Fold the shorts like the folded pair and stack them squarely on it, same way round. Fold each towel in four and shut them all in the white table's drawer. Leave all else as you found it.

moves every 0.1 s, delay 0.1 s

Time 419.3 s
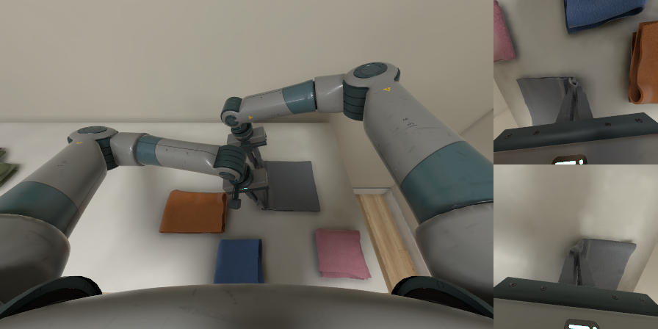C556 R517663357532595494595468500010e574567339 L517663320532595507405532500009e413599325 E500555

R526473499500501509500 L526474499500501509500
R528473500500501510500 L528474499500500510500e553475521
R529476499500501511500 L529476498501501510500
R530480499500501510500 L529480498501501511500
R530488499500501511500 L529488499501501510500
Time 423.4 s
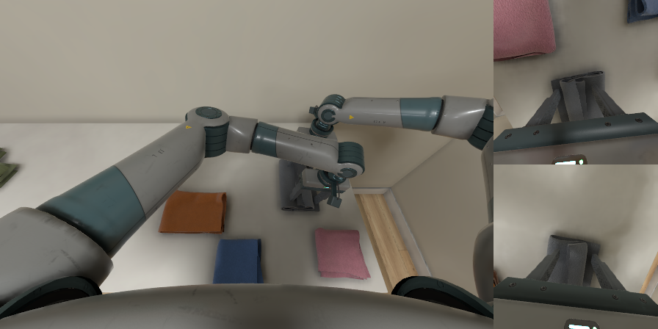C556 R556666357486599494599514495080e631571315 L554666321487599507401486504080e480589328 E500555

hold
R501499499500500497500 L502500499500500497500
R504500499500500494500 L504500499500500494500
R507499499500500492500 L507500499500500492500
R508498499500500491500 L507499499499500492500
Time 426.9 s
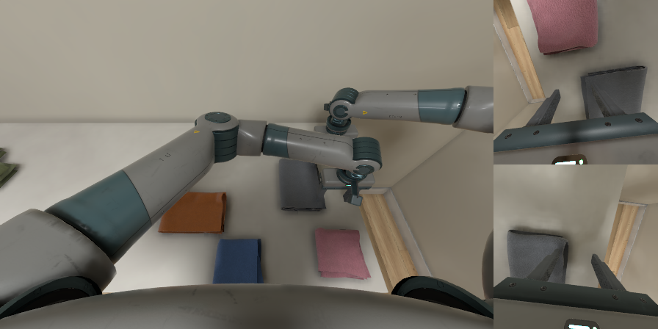C556 R580661356510599492599490496080e635563312 L577662319510599506401510505080e486590324 E500555

L500499499
R499499499
hold
hold
R500493499 L499485499500500500460
R500488499501500501500 L499472499500501500460
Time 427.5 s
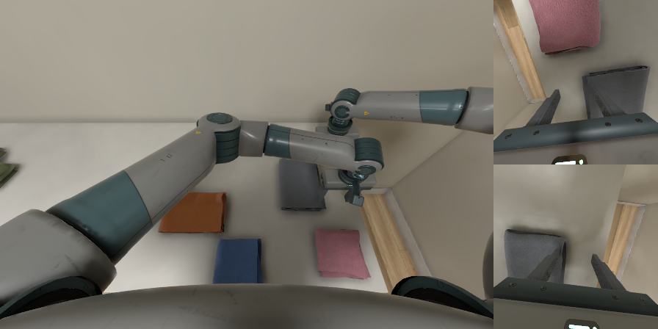C556 R580661356510599492599490496080e636563312 L578661319510599506401510505071e486590324 E500555

R501483500 L499464499501503500465
R501482499501500501500 L499466499501507501500
R502482499501500501500 L497473498502513503500
R501482499501499501500 L494478498503518504500e504478504
R501482499501499502500 L486484497503521505500
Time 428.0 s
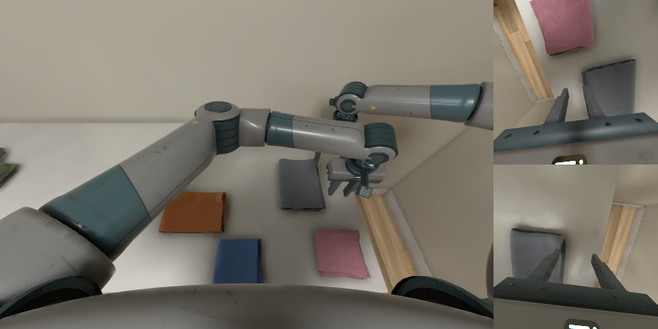C556 R581655356508599494600491496080e638560310 L578649319509599507402508517036e487582327 E500555

R500482499 L478486496503522505500
R500483499501500501500 L470488495503523505500
R499483499501500501500 L465489494504523505500
R499483499501500501500 L460490494504523505500
R499484499501500501500 L457492493504522506500
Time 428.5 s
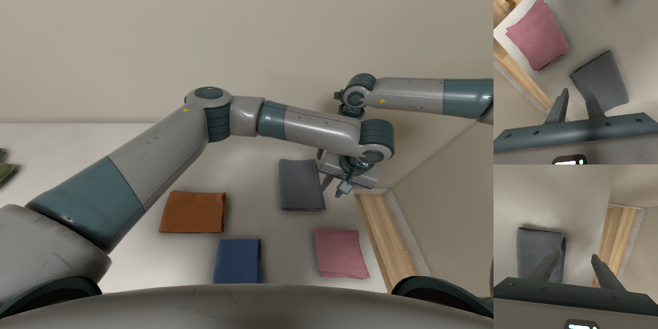C556 R581649356506600495600494496080e640557308 L566645318505599510412500548036e480576331 E500555

R500484500501500501500 L455493493503522506500
R499484502501500501500 L455494493503523506500
R499484503501500502500 L457496493503523506500e474487510
R498484504 L460497493503523506500e476486509
R499485505501500501500 L462499494504522506500
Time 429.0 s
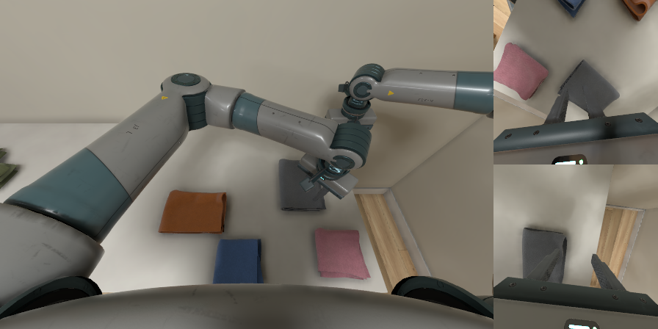C556 R582642357504600497600496496080e642555306 L549642315501599514432490573036e469571335 E500555

R499485506502500501500 L464501494503522505500
R499485508 L465503494503522505500
R498485509501499501500 L465505494503523505500
R498485510501499501500e496491504 L466507493504523506500
R497485510501499502500 L466509494504523506500
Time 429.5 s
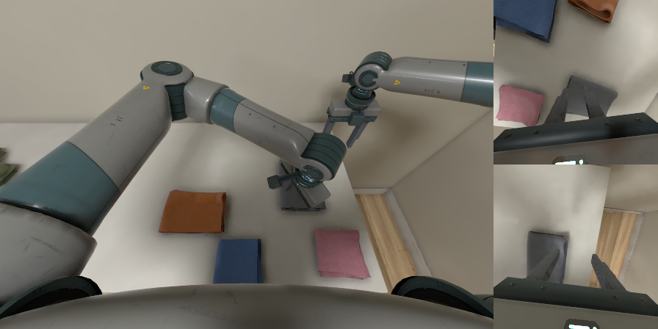C556 R581636361503600498600497497080e642552306 L535644313500598519460482590036e460568338 E500555

R498485511 L467511494504522506500
R498485511501500501500 L466512494503522505500
R498486512501500501500 L466514493503522505500
R497487512501500501500 L468514494503521505500
R498491508501500501500 L476511495502516504500
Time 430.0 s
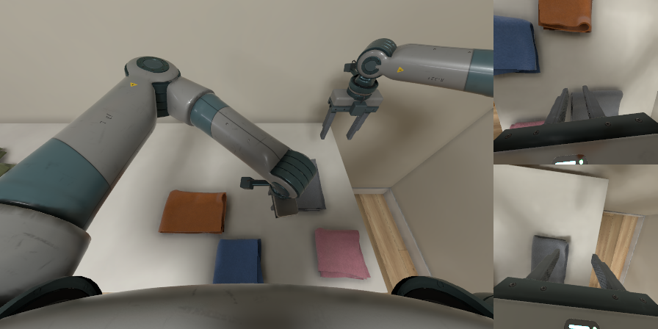C556 R581631366501600499600499497080e641550307 L522650311500597524492476597036e452567339 E500555

R498494504
hold
hold
R499499499
hold
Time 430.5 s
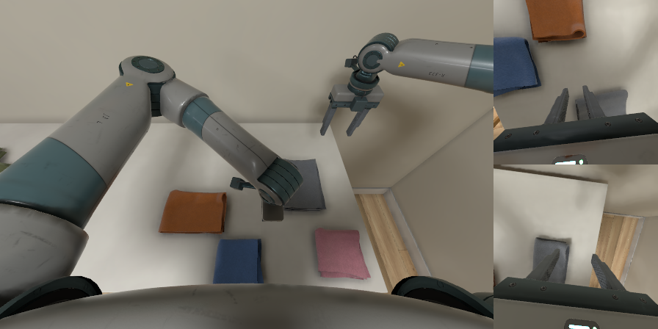C556 R581630367500600500600500497080e640549308 L518651310500597525500475597036e451566339 E500555

B497500500
B489500500
B477500500
B464500500
B452500501
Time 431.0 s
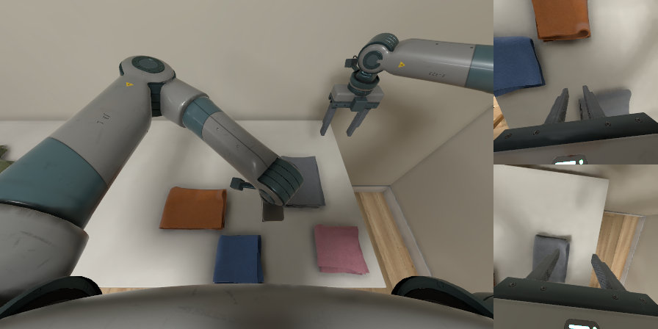C557 R581631366500600499600500497080e641549305 L519651309500597525500475597036e451566337 E500555

B443500501
B437500501
B433500500
B432500501
B433500501
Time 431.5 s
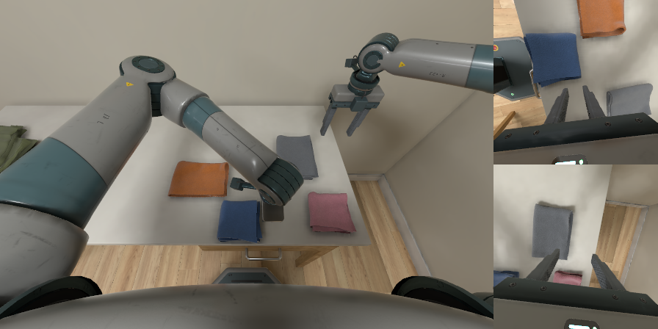C556 R581630367500600500600500497080e640549308 L519651310499597525500475597036e451566339 E500555

B436500501
B442500500
B450500500
B460500500
B472500500
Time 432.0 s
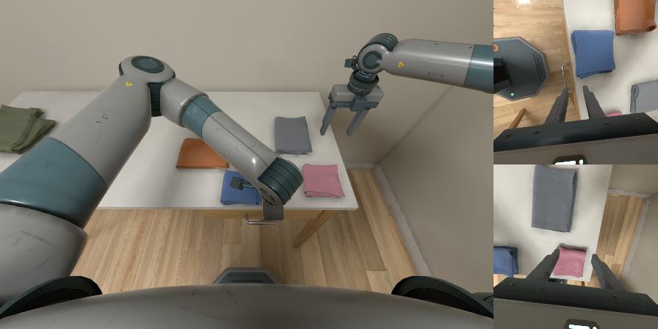C556 R581630368500600500600500497080e640550309 L519651311499597526500474597036e450567340 E500555

B485500500
hold
hold
hold
hold
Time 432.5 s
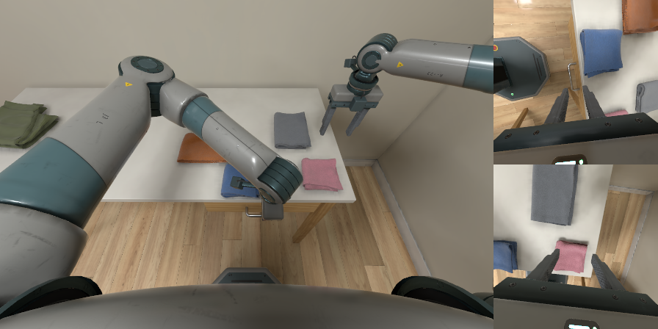C556 R581631367500600500600500497080e640549307 L518651310499597525500475597036e450566338 E500555

hold
hold
hold
hold
hold
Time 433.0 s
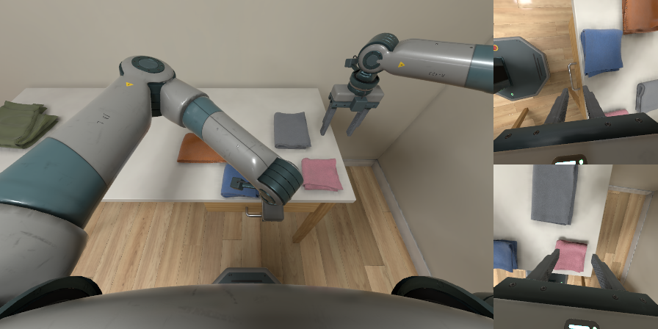C556 R581630367500600500600500497080e640549308 L519651310500597525500475597036e451566339 E500555

hold
hold
L501514492502500500495
L503529486504500500500
L503543484505500500500
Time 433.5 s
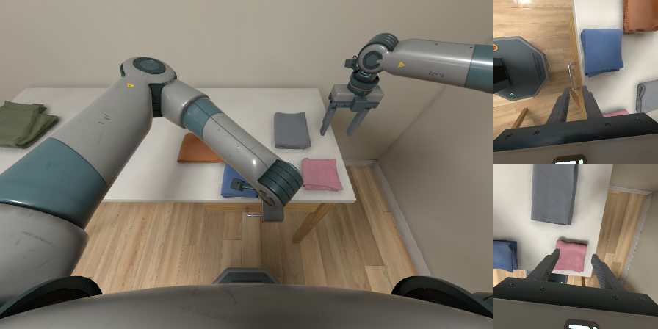C556 R581630367500600500600500497080e640549308 L519655309499596527500473596031e453570339 E500555

L503546487505500499500
L502547493505500499500
L501546498
L500546504
L500546510e497524493
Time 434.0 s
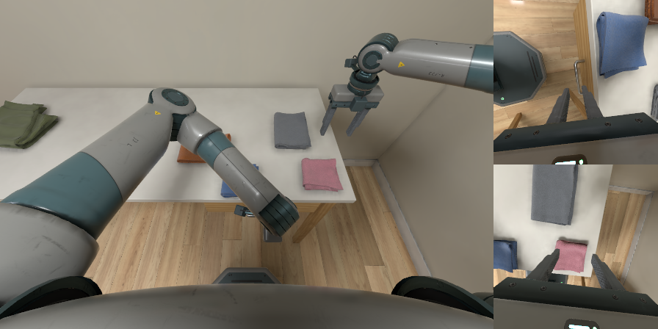C556 R581630367500600500600500497080e640549308 L520674306500595532500468595031e457585335 E500555

L499546516
L499543520
L498530515
L498516509
hold
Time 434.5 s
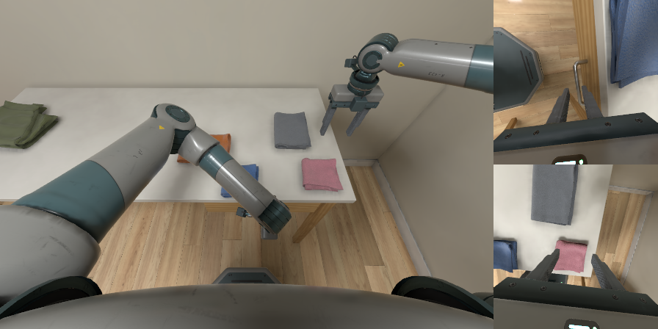C556 R581630367500600500600500497080e640549308 L520690312500595532500468595031e455592333 E500555

hold
L499499499
hold
L499500500
L499502501
L498503502
L498504503
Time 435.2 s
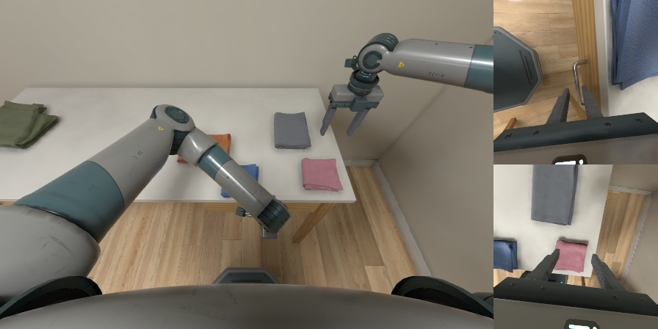C556 R581630367500600500600500497080e640549308 L520691313500595532500468595031e454592333 E500555

L497505503
L498505504
L498506503
L499505503
L499506503
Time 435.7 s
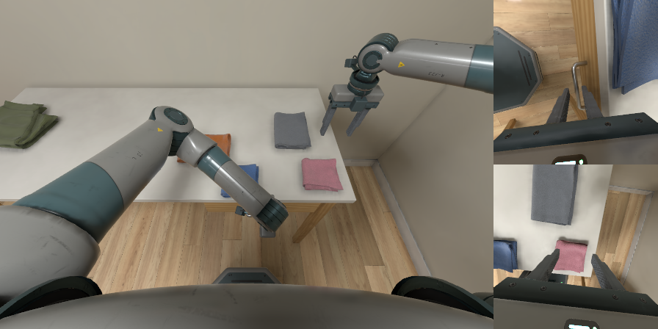C556 R581630367500600500600500497080e640549308 L519693315500595532500468595031e453594332 E500555

L499506503
L499506502
L499506502
L499506502
L499506502
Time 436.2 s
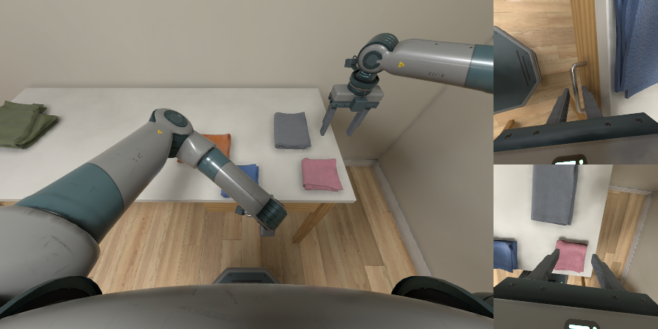C556 R581630367500600500600500497080e640549308 L519696316500595532500468595031e453595332 E500555

L499506501
L499506501
L499506501
L499505501
L499503500
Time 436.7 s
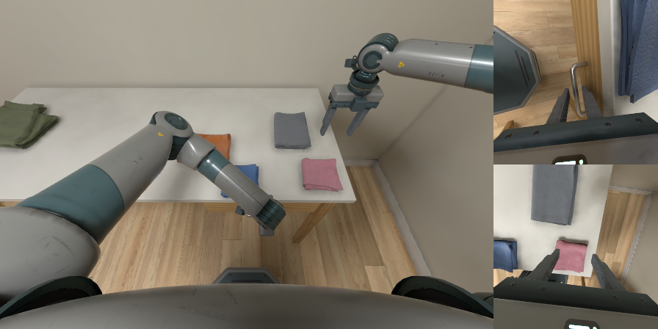C556 R581630367500600500600500497080e640549308 L519699317500595532500468595031e453597331 E500555

hold
hold
hold
L499499499501500500469
hold
hold
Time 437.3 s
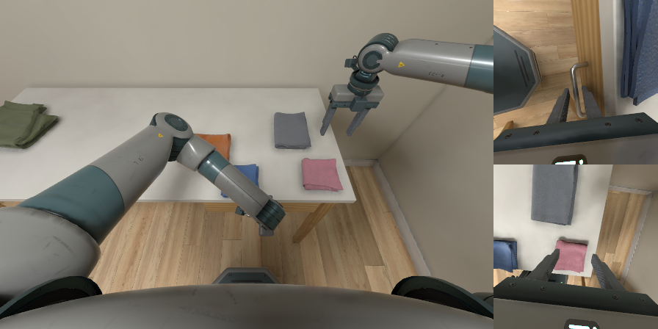C556 R581630367500600500600500497080e640549308 L519699317500594533500467594013e453597331 E500555

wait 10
L499500495
L499500492
L499500488
L499500482
L499500477
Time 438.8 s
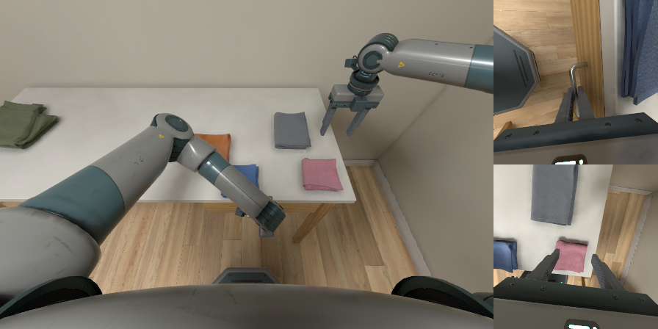C556 R581630367500600500600500497080e640549307 L519699316500594534499466594012e453598330 E500555

L499500472499501500500
L499500468
L499500465
L499500462
L499500458
